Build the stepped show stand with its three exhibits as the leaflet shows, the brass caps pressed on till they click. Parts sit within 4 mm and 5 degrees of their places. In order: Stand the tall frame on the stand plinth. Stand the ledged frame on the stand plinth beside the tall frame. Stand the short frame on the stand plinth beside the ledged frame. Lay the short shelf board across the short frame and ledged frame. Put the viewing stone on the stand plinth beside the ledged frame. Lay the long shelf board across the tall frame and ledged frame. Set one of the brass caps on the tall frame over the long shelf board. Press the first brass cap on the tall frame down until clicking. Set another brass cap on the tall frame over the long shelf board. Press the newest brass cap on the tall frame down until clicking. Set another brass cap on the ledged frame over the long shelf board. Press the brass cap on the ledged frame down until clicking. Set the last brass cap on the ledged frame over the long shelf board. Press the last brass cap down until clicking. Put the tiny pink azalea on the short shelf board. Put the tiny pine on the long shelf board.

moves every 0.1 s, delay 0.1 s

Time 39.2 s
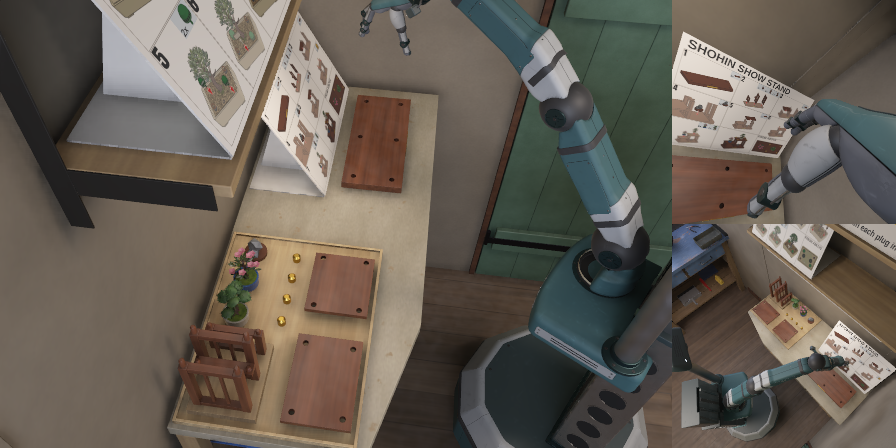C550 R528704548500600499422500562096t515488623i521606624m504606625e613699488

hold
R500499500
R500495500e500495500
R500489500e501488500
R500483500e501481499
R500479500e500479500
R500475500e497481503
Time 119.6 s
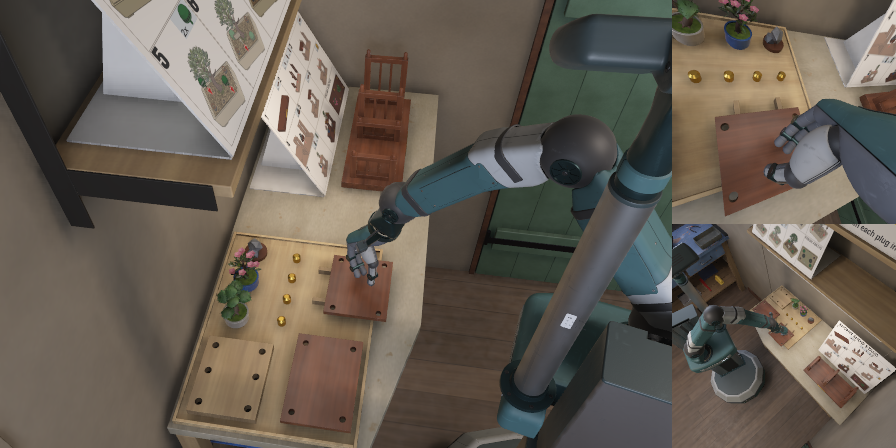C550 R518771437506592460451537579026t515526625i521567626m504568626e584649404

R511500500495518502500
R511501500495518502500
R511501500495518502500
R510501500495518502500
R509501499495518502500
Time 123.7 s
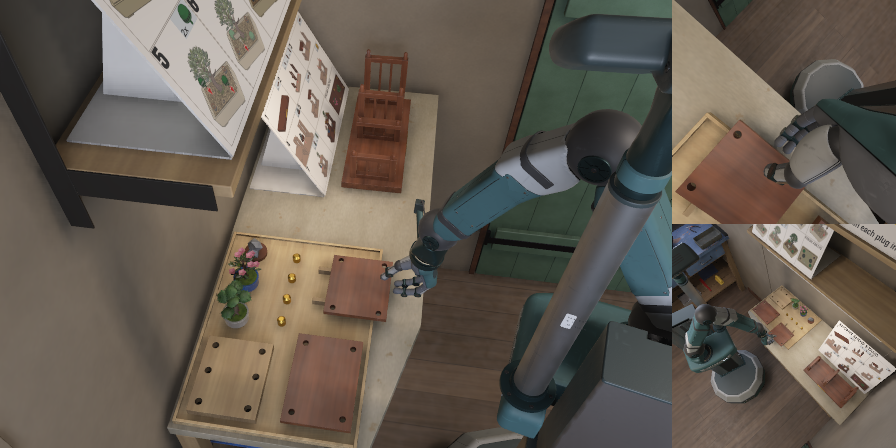C550 R532773436430569517569572493026t515526625i521567626m504568626e590643400

R496520501
R493516501500499500500
R490509501
R488503501500499500500
R487499502500499500500
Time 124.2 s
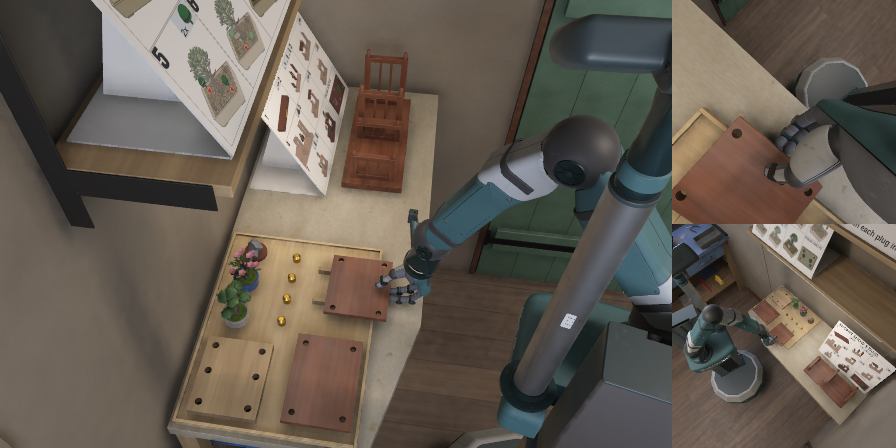C550 R529781436429569516569572494026t515526625i521567626m504568626e584648403

R488499502500499500500
R492500502
hold
hold
hold
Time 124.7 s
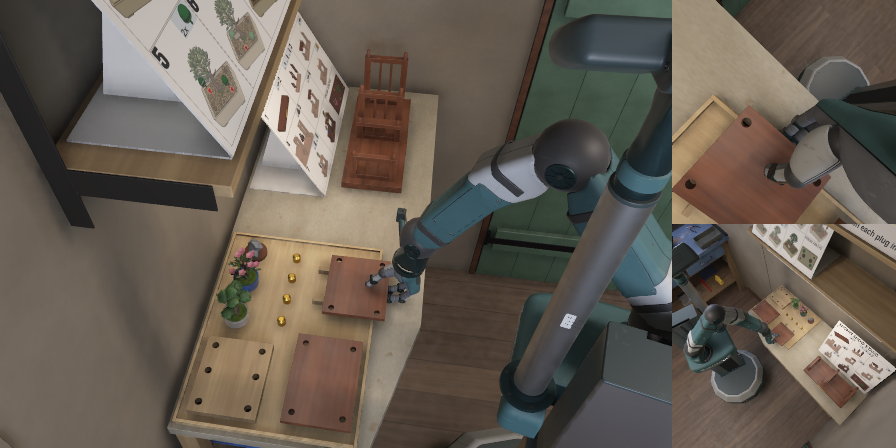C550 R524781437429569515569572494027t515526625i521568626m504568626e582650403

R501499499502501503500t500506500m500494500
R501498499503502507500
R502497498505504510500t500506500m500494500
R502497498505505512500t500505500m500499499
R502498499505506513500t500505500
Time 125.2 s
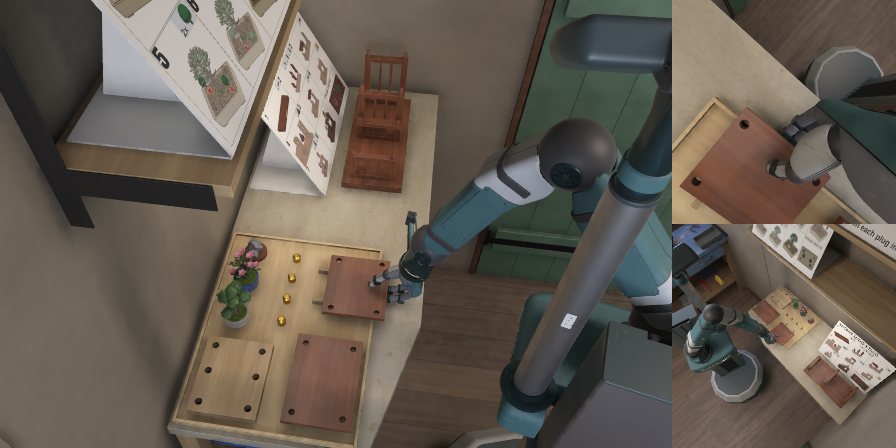C550 R525781437423560521561579495019t516532625i521568626m504566627e583649403

R501497499505505514500t500505500
R501497499505505514500t500505500m500497499
R501497499505505514500t500505500m500497499
R502499498504505514500t499505500
R502498498504505514500t500502499i500498499m500498499
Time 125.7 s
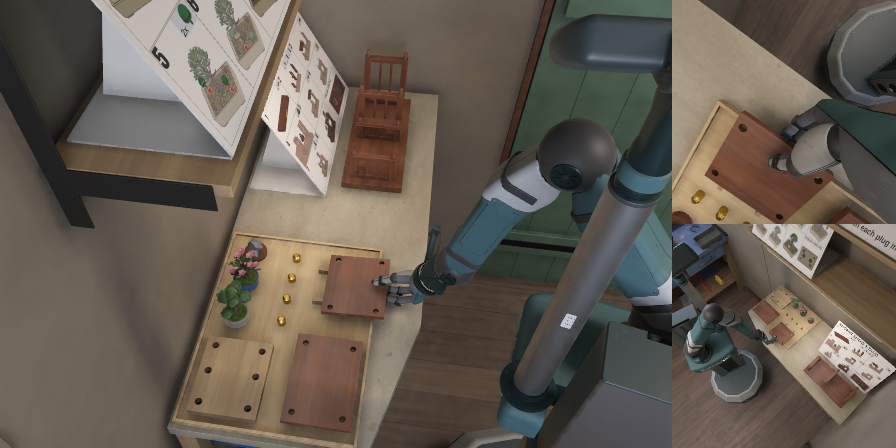C550 R525778437414538533539592498012t516539625i521568626m504566626e583649402

R502498499503504511500t500503498i500496499m500497499
R502499499502502508500t501508496i500493498m500495498
R502500499501501504500t501513495i500490498m500494498
hold
hold
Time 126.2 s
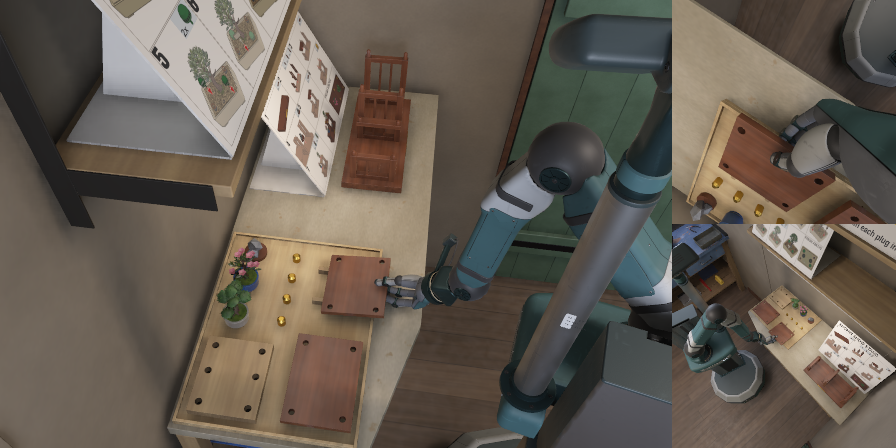C550 R526777436411523539525597500006t516543623i521565625m504564625e580651403

R500499500
hold
hold
R500500500
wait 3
R501496500502500504500
R501492500504500507500
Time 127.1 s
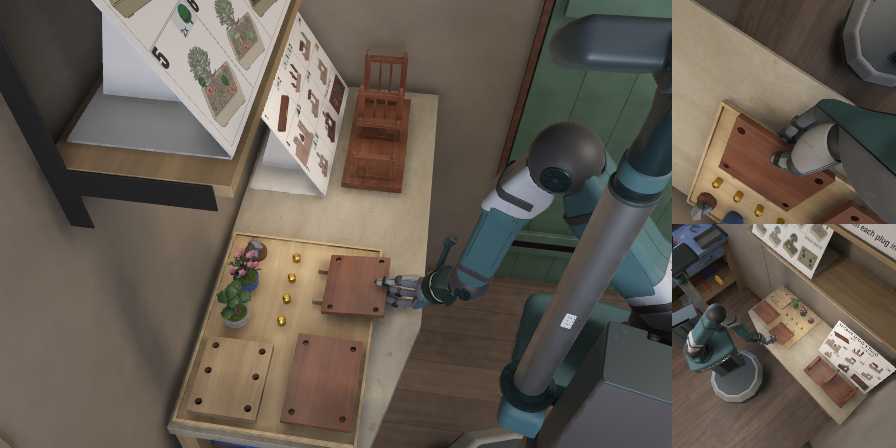C550 R526777437410521539524597501006t516543623i521565625m504564625e580651403

R501488500505500510500
R500485500507501513500
R500483499507501515500
R499481499508500515500
R498480500508500515500
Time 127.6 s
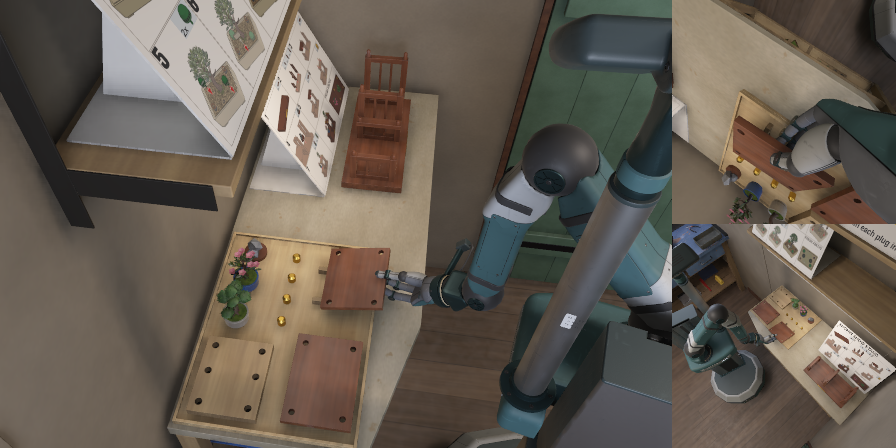C550 R526769437409500541504599511007t515542624i521564625m504564625e579653404

R497479500508500515500
R490475497507498513500
R483473494506497511500
R481477493504496507500
R483484494502497503500
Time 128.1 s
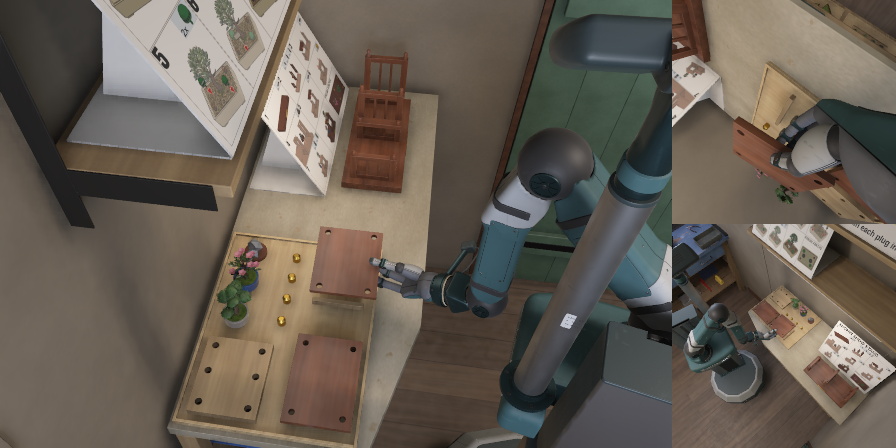C550 R521756435410475537482596522007t515542624i521564625m504564625e577654403

R489491496
R496496498500499501500
hold
hold
R500500499 B501500500
B505500500
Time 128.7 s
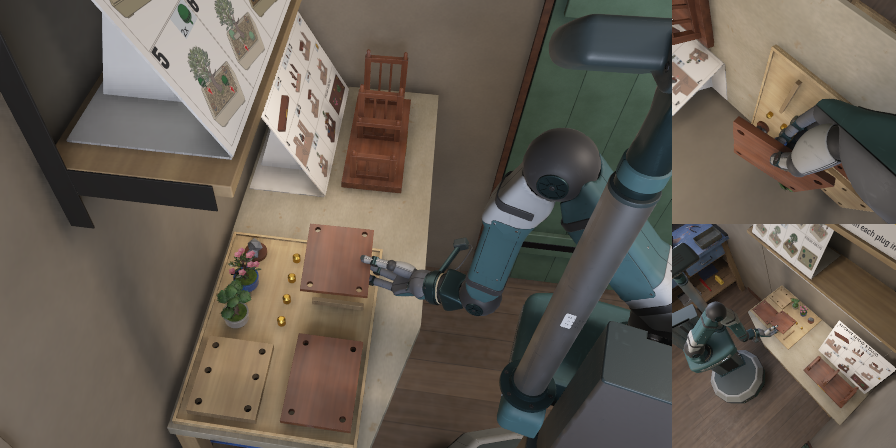C550 R517753434410473534480595522007t515542624i521564625m504564625e578652401

B514500500
B526500499
B537500498
B545500498
B553500498
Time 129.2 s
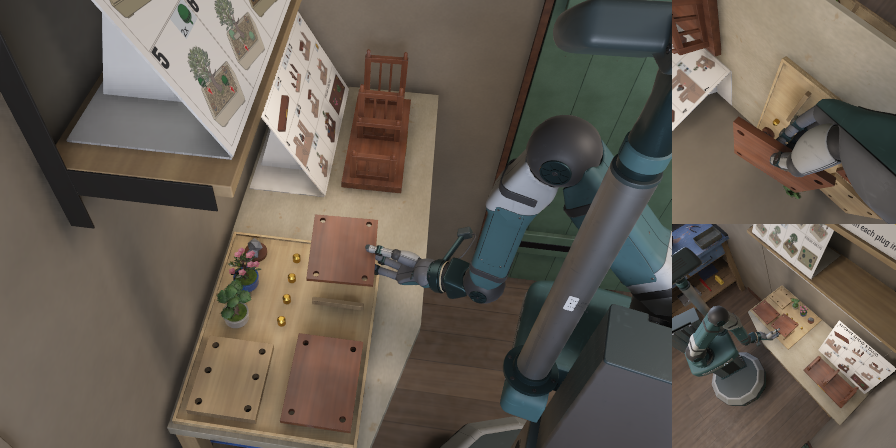C550 R520753443410473535480595523007t515542624i521564625m504564625e582652410

B560500497
B566500497
B569500496
B571500497
B570500497
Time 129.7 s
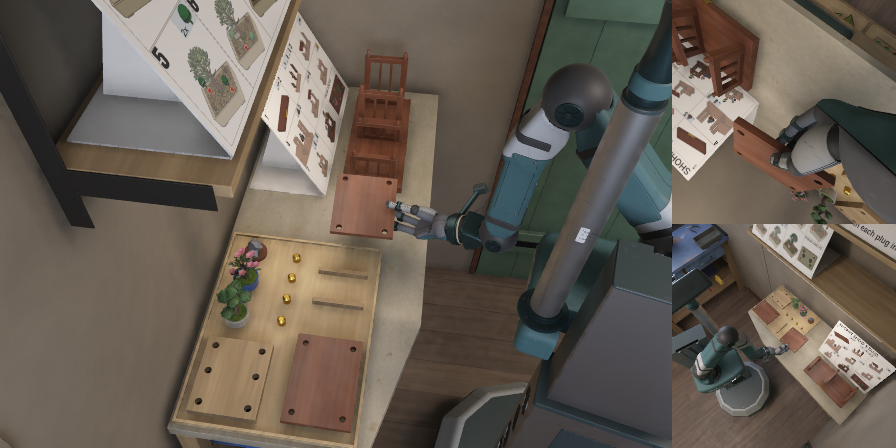C550 R532753473410473535481595523007t515542624i521564625m504564625e593652440

B569500497
B565500496
B560500497
B554500497
B546500498
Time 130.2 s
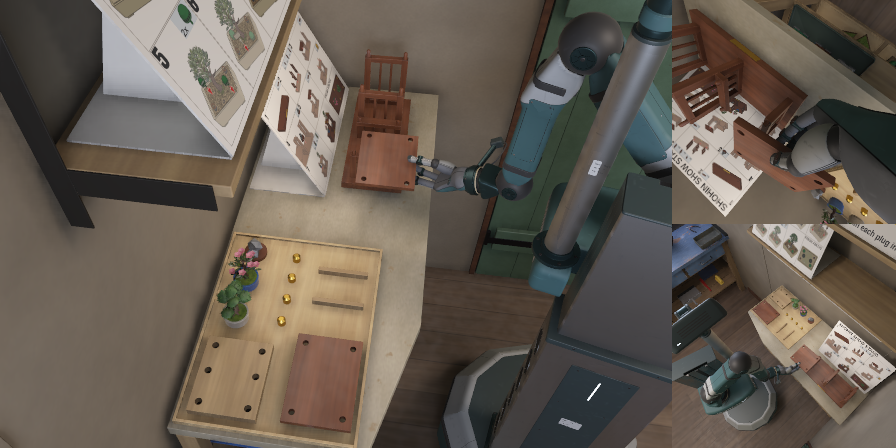C550 R546753507411473536481595523007t515542624i521564625m504564625e606652472

B536500498
B526500499
B515500499
hold
hold
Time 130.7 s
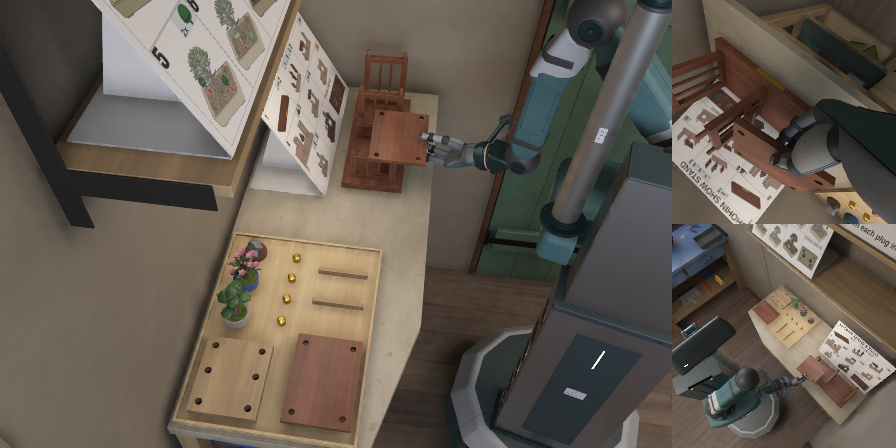C550 R553753524411473537481595523007t515542624i521564625m504564625e613652489

hold
hold
hold
hold
R491498504499500499500
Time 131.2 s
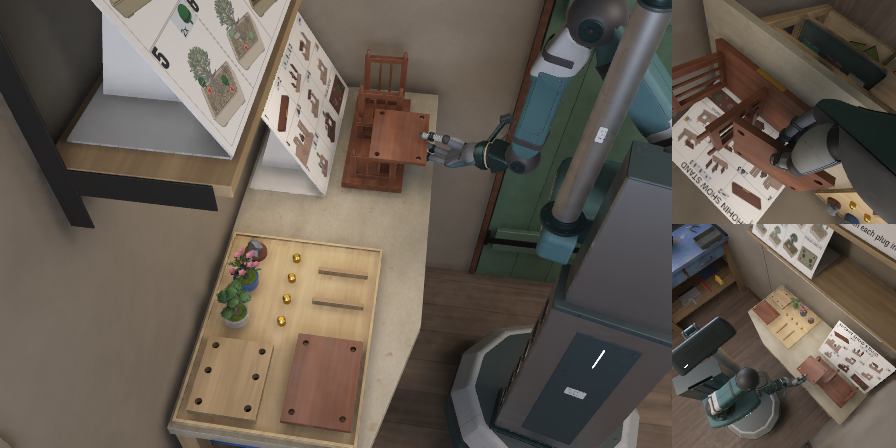C550 R553753524411473537481595523007t515542624i521564625m504564625e613652489

R480497509499500498500t502512495
R471497514498500496500
R469499517497500495500
R478505516498501497500
R490511513499501498500
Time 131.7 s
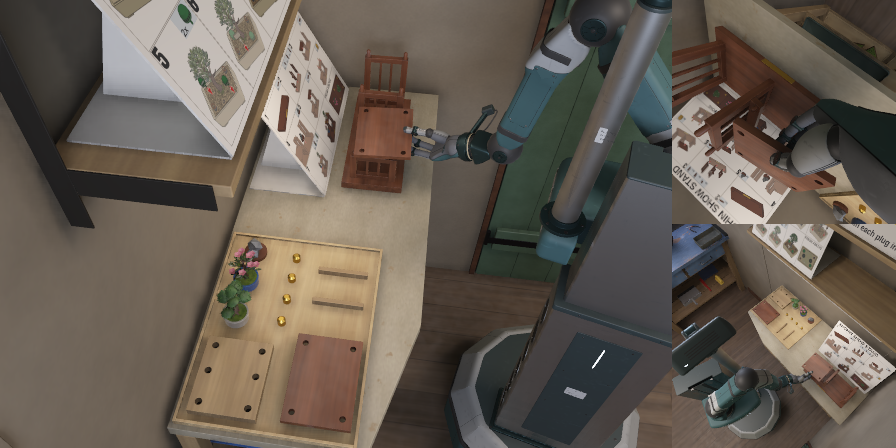C550 R542753529410479537486597520007t515542624i521564625m504564625e614651488

R497509508
hold
hold
hold
R500501501500500501500
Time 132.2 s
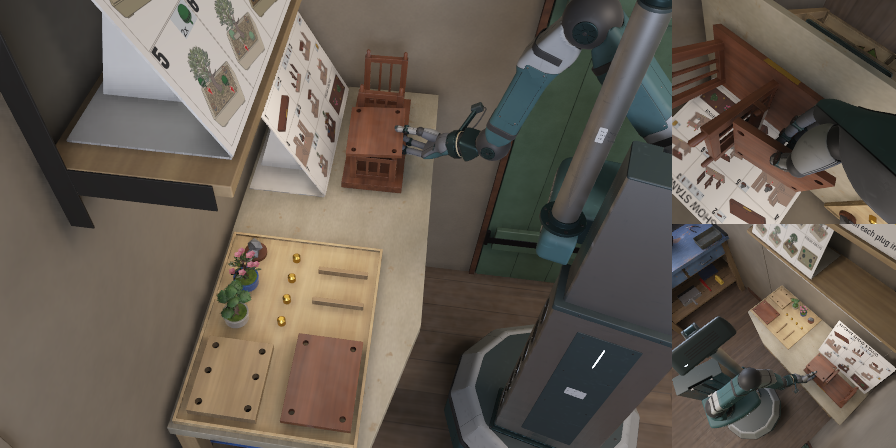C550 R539756532410481539488597520007t515542624i521564625m504564625e612654490

R500503502
R501505501
R501505501500500501500
R501506500
R500507500
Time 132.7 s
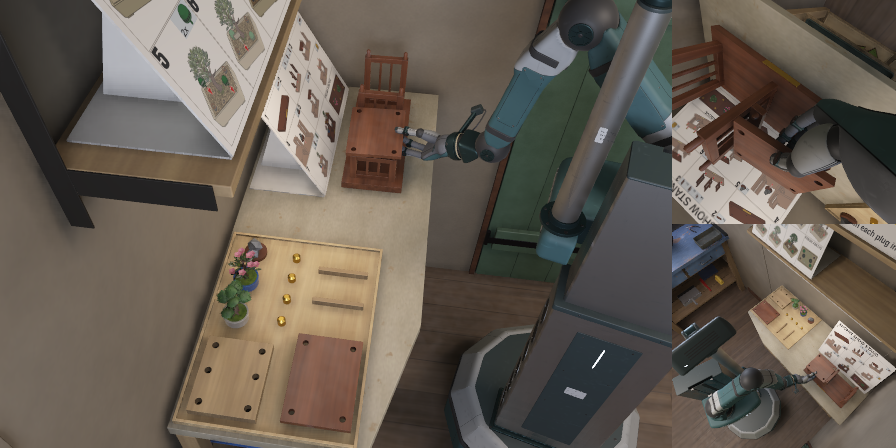C550 R539758533410480539487597520007t516542624i521564625m504564625e610656492

R500507500
R501506500i499492497m501496499
R501506500
R501505500
hold
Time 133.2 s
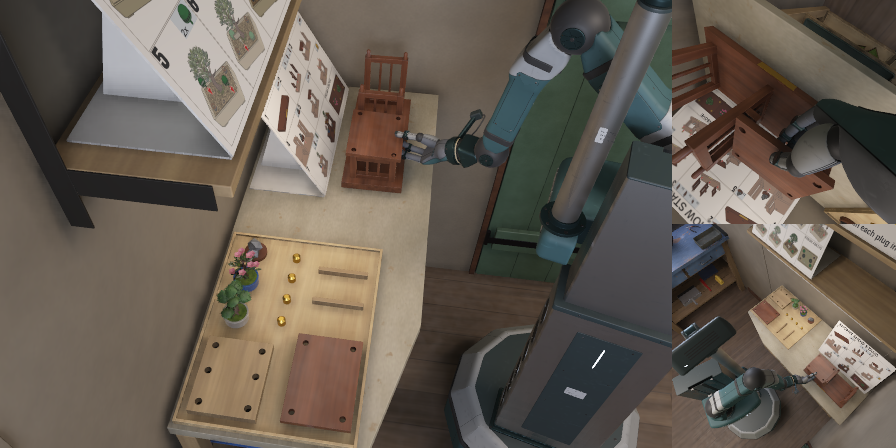C550 R540761533410480539487597520006t516542623i521564625m504563625e608658493

hold
R500500500
hold
Rt500509496i500494498m500498499
Rt500503499i500498500m500499500
Rt500499500i500501500m500501500
Rt500497500i500503500m500503500
Rt500495500i500505500m500505500
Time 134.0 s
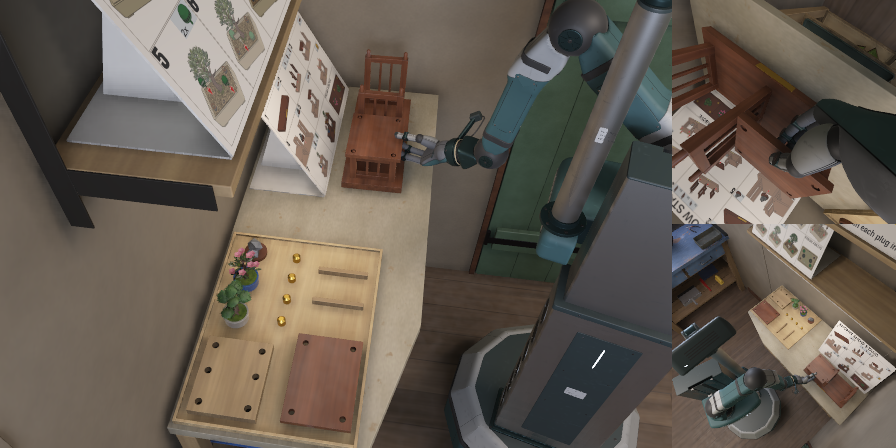C550 R540762533410480539487597520008t517541624i521565625m505564625e608659493

Rt499477500i500518500m500516500
R501500500500500500500t499468501i500527500m500521500
Ri500518500
Ri500504500
hold
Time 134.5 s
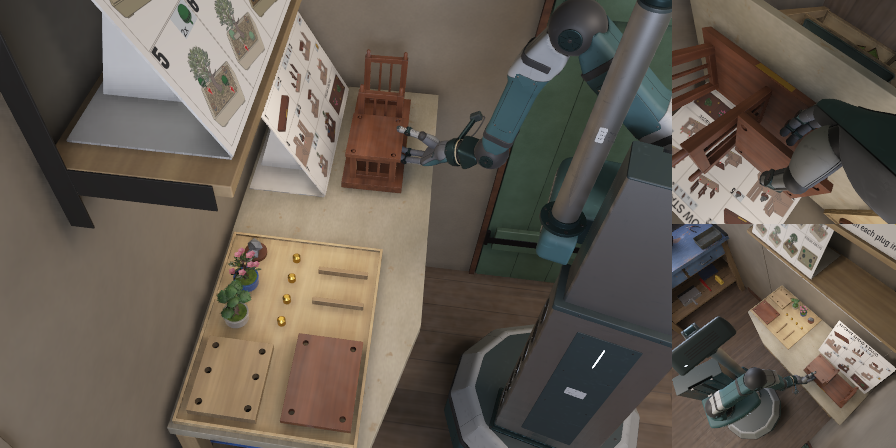C550 R540762533410480539487597520060t516512625i521590625m504585625e608659493

Rt500498500
hold
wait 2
R501500500
R508500499
R516499497500501500500
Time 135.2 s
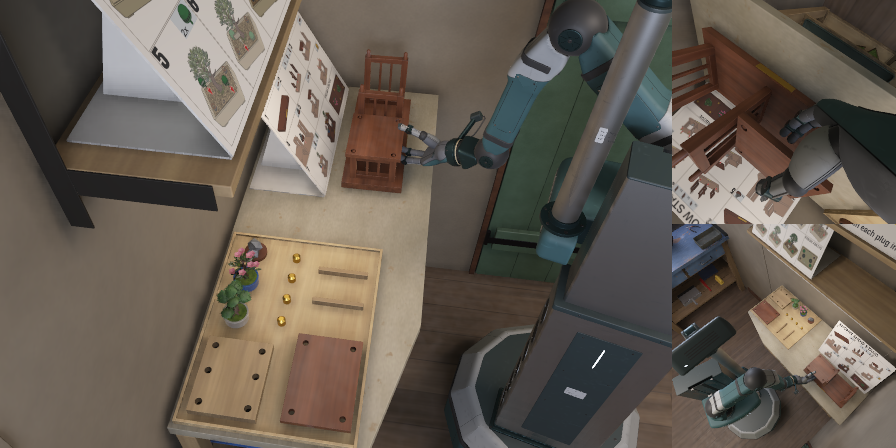C550 R541762533410480539487597520066t515506625i521587625m504587625e608659493

R522498496502501499500
R522498497504500497500
R516497498507498494500
R509496498509495492500
R504495498511494490500
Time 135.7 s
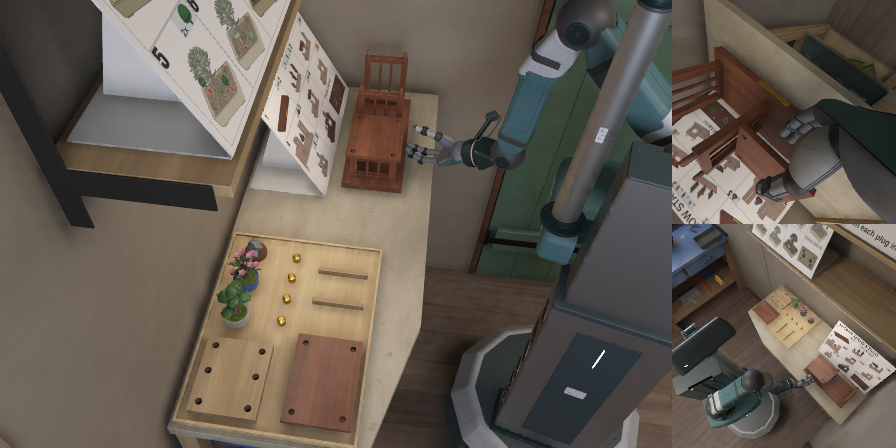C550 R549761531408483536493596527066t515506625i521587625m504587625e611656493

R502494499512493490500
R502494500512493490500
R501493499512493490500
R501493499511492489500
R501493499511492489500
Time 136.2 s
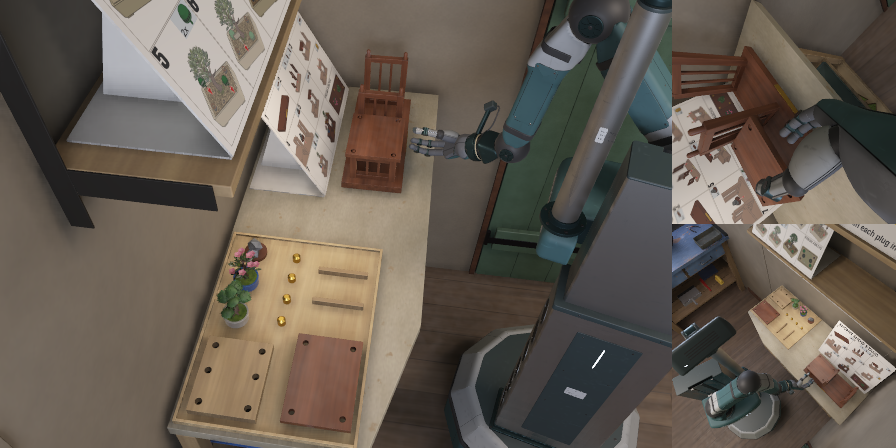C550 R550759530403494522505588547066t515506625i521587625m504587625e615652492

R501494499511492490500
R501493499511492490500
R501493499511492490500
R501493499511491490500
R500494499511491489500
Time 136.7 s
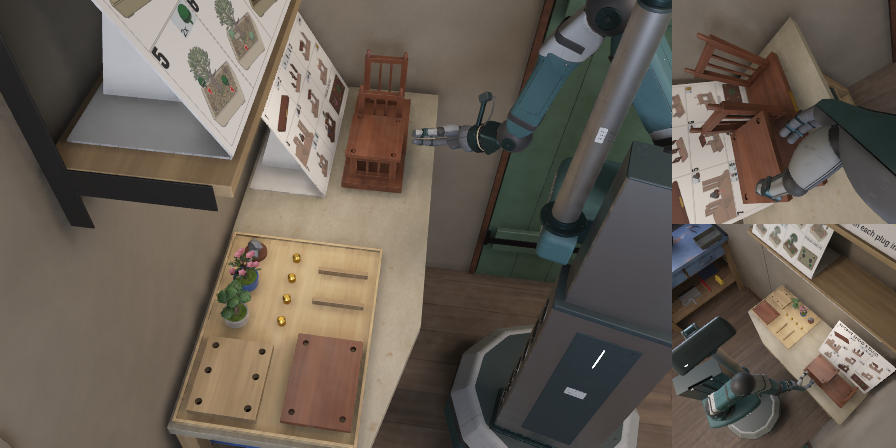C550 R551755529401511506513574566066t515506625i521587625m504587625e621646490

R499493499511491489500
R499493499511491490500
R498494499511491490500
R497494499510490490500
R496494499510490490500
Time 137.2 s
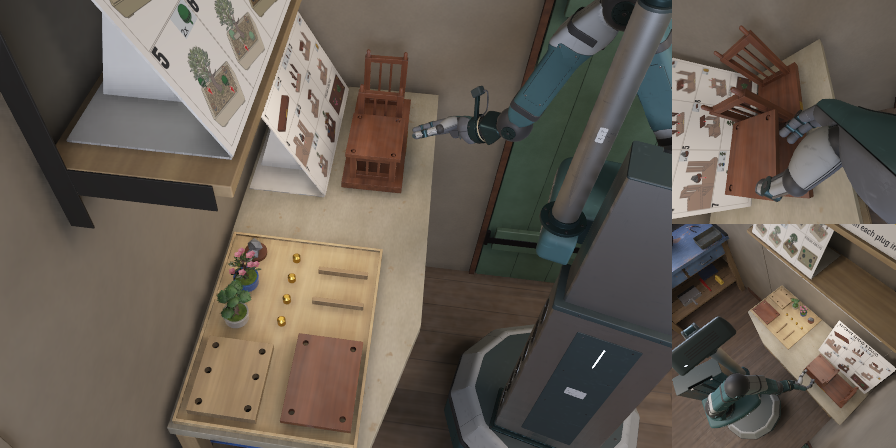C550 R550753528405530494512557582066t515506625i521587625m504587625e626642487

R496494499510490490500
R495495499510489490500
R494495499510489489500
R492495500510489490500
R492495500510488490500
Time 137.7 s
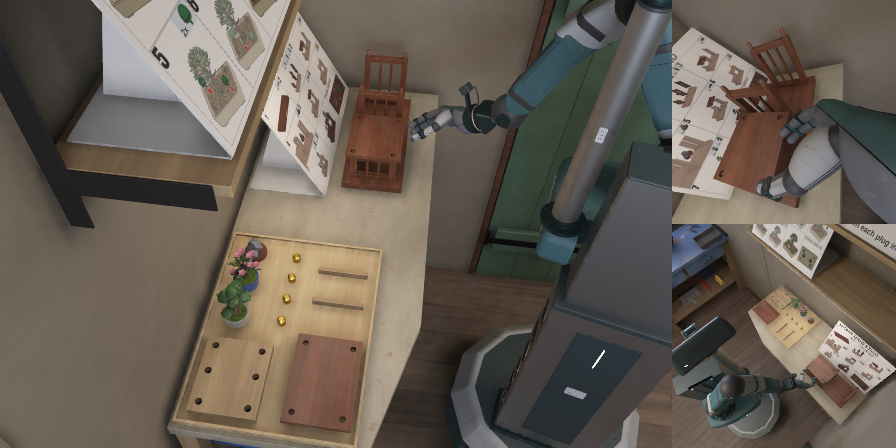C550 R548751527413547484505540591066t515506625i521587625m504587625e628640485

R491496500510488490500
R489496499510488490500
R488496500510488491500
R487497500510487491500
R486497500510487490500
